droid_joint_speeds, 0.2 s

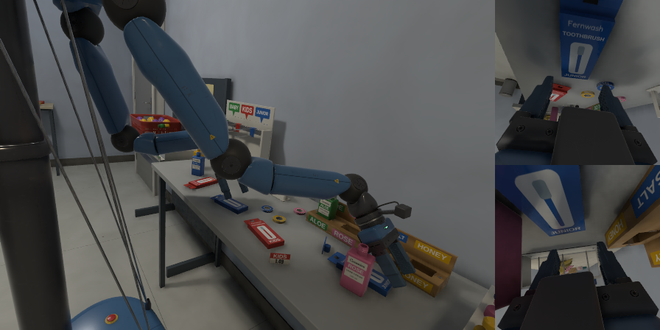R joints 38 29 58 -39 -62 -117, 490 -699 52, -1 -71 -71, 100 -1 0, 62. L joints -35 12 90 24 -79 129, 449 -157 62, 8 -55 -83, 100 7 4, 76. Torso joints 718. Base. Camera -126 -775 421, 68 68 -28, 72 -68 10

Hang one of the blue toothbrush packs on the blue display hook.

[0.00, 0.00, 0.00, 0.00, 0.00, 0.00, 0.34, 0.01, 0.00, -0.12, 0.15, 0.10, 0.06, 0.19, 0.000, 0.000, 0.000, 0.00]
